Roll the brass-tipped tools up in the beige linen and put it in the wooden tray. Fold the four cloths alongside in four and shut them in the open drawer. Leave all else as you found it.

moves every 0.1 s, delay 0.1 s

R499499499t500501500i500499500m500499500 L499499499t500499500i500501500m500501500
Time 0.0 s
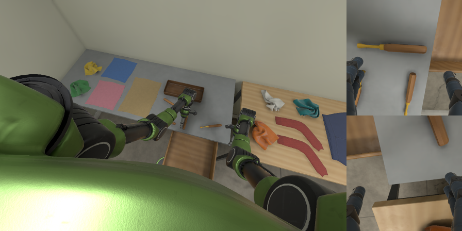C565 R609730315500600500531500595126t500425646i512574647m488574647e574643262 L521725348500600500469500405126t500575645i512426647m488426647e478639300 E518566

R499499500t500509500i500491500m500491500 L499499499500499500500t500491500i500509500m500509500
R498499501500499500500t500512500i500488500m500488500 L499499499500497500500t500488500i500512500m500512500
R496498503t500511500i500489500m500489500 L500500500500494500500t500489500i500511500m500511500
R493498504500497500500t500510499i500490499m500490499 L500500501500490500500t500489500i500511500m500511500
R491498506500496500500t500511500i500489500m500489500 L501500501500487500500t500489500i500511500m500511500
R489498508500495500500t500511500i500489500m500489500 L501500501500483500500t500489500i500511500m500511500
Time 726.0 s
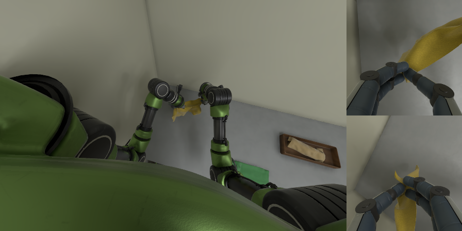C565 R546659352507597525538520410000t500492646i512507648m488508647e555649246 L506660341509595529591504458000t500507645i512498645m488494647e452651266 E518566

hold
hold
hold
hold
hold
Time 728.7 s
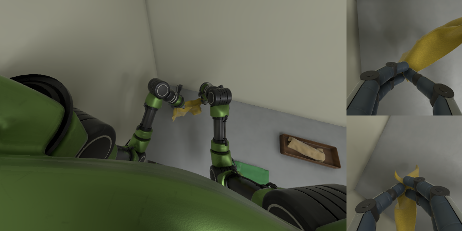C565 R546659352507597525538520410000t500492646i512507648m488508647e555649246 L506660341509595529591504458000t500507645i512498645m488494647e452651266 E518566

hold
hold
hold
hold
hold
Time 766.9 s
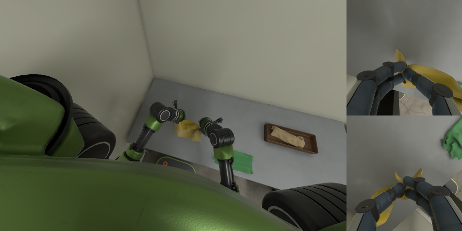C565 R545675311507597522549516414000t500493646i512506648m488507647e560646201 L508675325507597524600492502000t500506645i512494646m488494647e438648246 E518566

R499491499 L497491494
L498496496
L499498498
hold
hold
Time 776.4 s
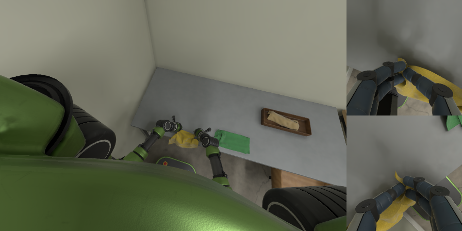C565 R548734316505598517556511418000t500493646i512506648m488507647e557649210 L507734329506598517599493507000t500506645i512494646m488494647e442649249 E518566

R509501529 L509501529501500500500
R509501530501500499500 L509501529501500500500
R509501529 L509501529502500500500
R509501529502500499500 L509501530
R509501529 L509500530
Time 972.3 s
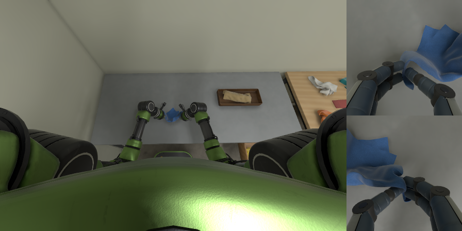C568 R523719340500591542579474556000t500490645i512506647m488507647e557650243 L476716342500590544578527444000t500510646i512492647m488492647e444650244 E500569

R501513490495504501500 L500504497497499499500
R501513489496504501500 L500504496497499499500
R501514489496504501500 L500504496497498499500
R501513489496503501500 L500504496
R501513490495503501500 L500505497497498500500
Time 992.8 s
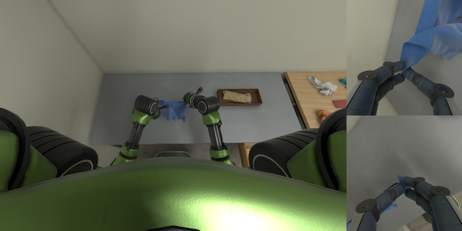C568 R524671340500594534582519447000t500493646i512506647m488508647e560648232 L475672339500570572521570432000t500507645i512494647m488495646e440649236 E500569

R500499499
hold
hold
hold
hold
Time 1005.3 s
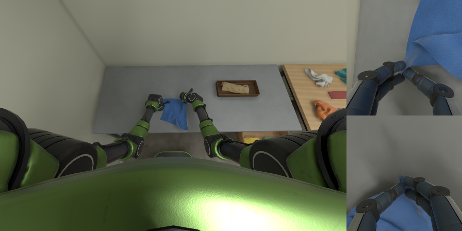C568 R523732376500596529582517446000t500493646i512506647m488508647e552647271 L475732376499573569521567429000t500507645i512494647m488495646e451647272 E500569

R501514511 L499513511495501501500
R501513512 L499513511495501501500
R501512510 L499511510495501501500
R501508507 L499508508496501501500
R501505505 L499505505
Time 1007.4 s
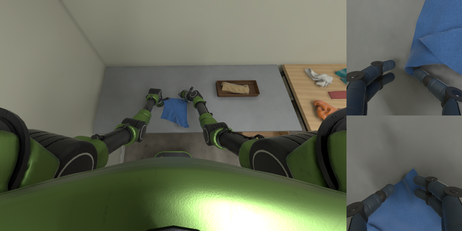C568 R525737383499596529583517446030t500476645i512523647m488523646e550643284 L473738383499579562518561423030t500524645i512477647m488477646e454641288 E500569

hold
R500496499 L499496499
R501493499 L497492498499499499500
R502487500500499499500 L495485498499498498500
R502482500 L493479497499496497500
R503476501500498499500 L491473496498494495500
R503473502500497499500 L488470495498492494500
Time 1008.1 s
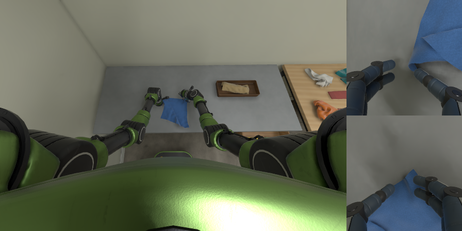C568 R525734384499596529583517447030t500476645i512523647m488523646e551644281 L472734382499579561521559422030t500524645i512477647m488477646e453642285 E500569

R502475502500496498500 L487472494498489492500
R500479502500496498500 L486477492497487491500
R498484502500496498500 L486482490497484490500
R496487502500496498500 L486485489497483489500
R494489502500495499500 L486488487497482489500
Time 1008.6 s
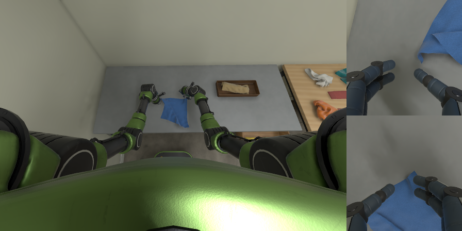C568 R526725385500596529586515451030t500476645i512523647m488523646e551645279 L467723380499582557540553425030t500525645i512477647m488477646e449645279 E500569

R493490502501495499500 L487489486497483489500
R492491502500495499500 L487490484498483489500
R491492502500495498500 L488491483498483489500
R489492502500495498500 L488492482497482489500
R488494501500496499500 L490492482497482489500
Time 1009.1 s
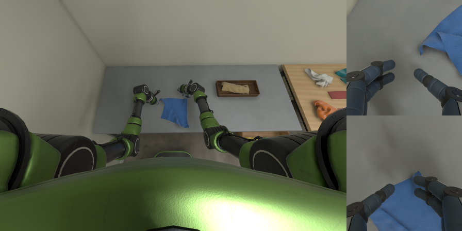C568 R523721386500596529590513458030t500476645i512523647m488523646e551644280 L461719374498584554565542437030t500525645i512477647m488477646e446647271 E500569

R487495501500496499500 L491494481497482489500
R487495500500496499500 L492495481498482489500
R487496500500495499500 L493496481498482489500
R486496500500495499500 L495496480498483489500
R486498500500495499500 L496497480498483489500
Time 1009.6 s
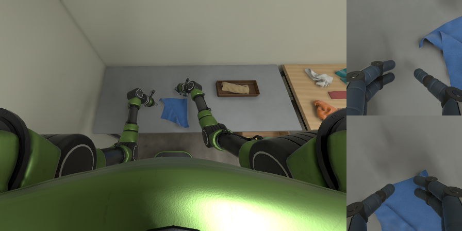C568 R517719387500596529593511464030t500476645i512523647m488523646e549643283 L457717366499587549587526457030t500525645i512477647m488477646e445649260 E500569

R486499499500495498500 L498498480497483489500
R485500498500494498500 L499500480498482490500
R484499499501494498500 L500501481498481490500
R482500499501494498500 L500503480498481491500
R481501499500494498500 L501505479498481491500
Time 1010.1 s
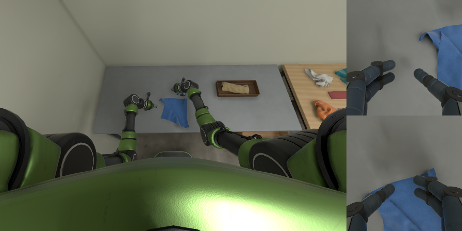C568 R511719387500596529595509471030t500476645i512523647m488523646e547642284 L456716359500589546597512478030t500525645i512477647m488477646e445650252 E500569

R479503498500493498500 L501506478498482491500
R479503499500493498500 L501507478499482491500
R480503499500494499500 L500508479499483491500
R481503499500495499500 L500508481499485492500
R486503499500496499500 L500506486499488494500
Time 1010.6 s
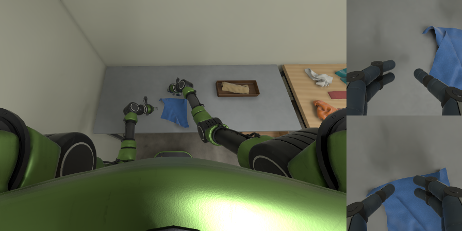C568 R502720387500596530598506481030t500476645i512523647m488523646e543640289 L457720350500590543600497507030t500525645i512477647m488477646e446649240 E500569

R490502499 L501504490500492496500
R495501498500498500500
L501501497500498499500
hold
hold
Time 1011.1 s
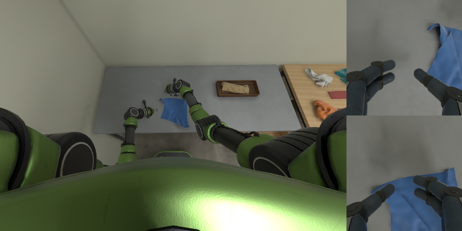C568 R499721387500596530599505484030t500476645i512523647m488523646e542639290 L457721347500591542598492516030t500525645i512477647m488477646e446649237 E500569

L500499499
hold
R500501499 L500501499
R500508499e499508502 L500508499e500509501
R500517499e499517502 L501517499e500518501
R501525499e500524502 L501525499e500525501
R501526500e500526501 L501526499e500527501
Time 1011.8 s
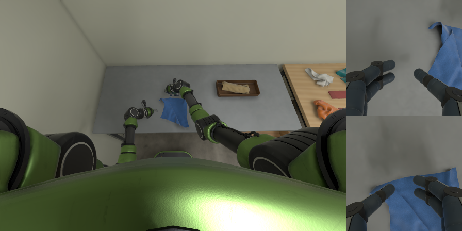C568 R499722387500596530599505484030t500476645i512523647m488523646e542640291 L457722347500591542598492516030t500525645i512477647m488477646e446650237 E500569

R501521500e500524501 L500522499e500524500
R500513499e500516500 L500513499e500516500
hold
hold
hold
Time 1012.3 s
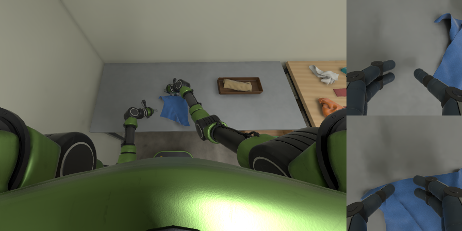C568 R499721387500596530599505484030t500476645i512523647m488523646e542639290 L457721346500591542598492516030t500525645i512477647m488477646e446649237 E500569

hold
hold
R500499499t500492500i500508500m500508500 L502500500
R498499499500499499500t500490500i500511500m500510500 L505499501
R495499498t500491500 L510499502
R492499497500498498500 L515499503
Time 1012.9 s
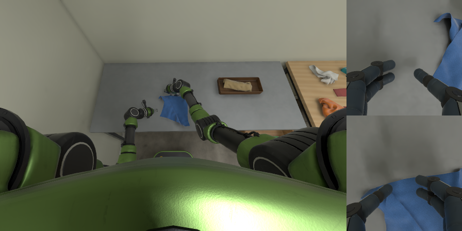C568 R498721387500596530599505484041t500470645i512529647m488529647e542639290 L457721347500591542598492516030t500525645i512477647m488477646e446649237 E500569

R489499497501497498500 L520500504
R487500496501496497500 L523500504
R487500496501496497500 L524500505
R487500496501496496500 L525500504
R487500496501496496500 L525500505
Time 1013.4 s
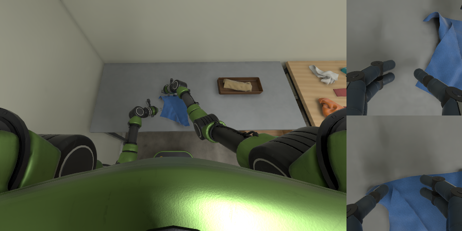C568 R494721386502595530599501489050t500466645i512534647m488533647e539638291 L466721349500591542598493516030t500525645i512477647m488477646e445649239 E500569

R488501496501496496500 L526500504
R489502497500495496500 L525501504
R490502497500495496500 L525501504
R491503498501494495500 L525502503500500500500
R493505497501494495500 L525503502
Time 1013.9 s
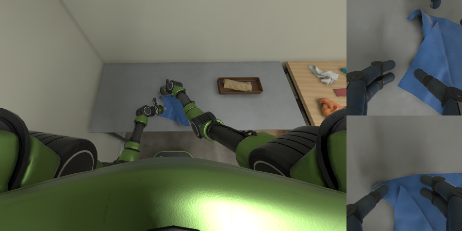C568 R489722385506595531600495496051t500466645i512534647m488533647e535636294 L476722351500591542598493516030t500525645i512477647m488477646e444650243 E500569

R496508498501495496500 L524506501
R498512499 L521511500
R500515499 L516514499
R500515499 L511515500
R501512499 L508513500
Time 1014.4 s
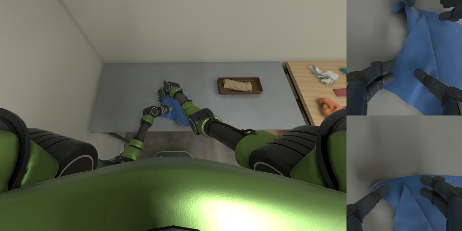C568 R487727385509594533600491501051t500466645i512534647m488533647e533633297 L484725351500591542598493516030t500525645i512477647m488477646e444650246 E500569

R501508498 L505509499
R501504498
L501501499
hold
L500500499
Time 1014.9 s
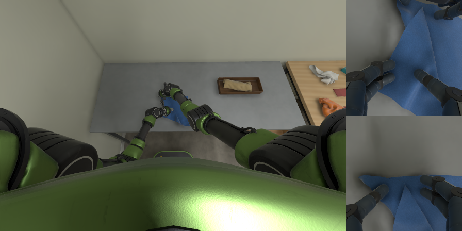C568 R487730385509594533600491501051t500466645i512534647m488533647e532631299 L486729351500591542598493516030t500525645i512477647m488477646e445650247 E500569

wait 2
R500500499
R500502499
R500503499
R501504499
hold
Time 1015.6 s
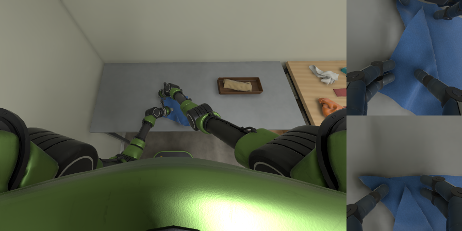C568 R487731385508594533600491501050t500466645i512534647m488533647e531630301 L486729352500591542598493516030t500525645i512477647m488477646e445650248 E500569

R502504498
Rt500498501
R502503498
Rt500497501
hold
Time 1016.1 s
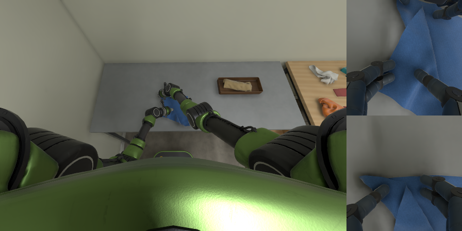C568 R487731386507594533600492501049t500467645i512534647m488533647e531629302 L486729352500591542598493516030t500525645i512477647m488477646e445650248 E500569

hold
Rt500497501
Rt500496501 L500501499
L500502499
L500503500
L501503500
hold
Rt500496502 L501502500
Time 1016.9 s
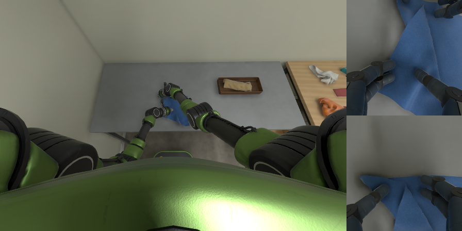C568 R487731386507594533600492501050t500466645i512534647m488533647e531630302 L486730352500591542598493516030t500525645i512477647m488477646e445650249 E500569

L500501500
hold
Rt500496501
Li500501500
Lt500496499i500504499m500502500
Rt500495500 L500501499t500493498i500506498m500505499
R501503498 L499501497t500492498i500507498m500506499
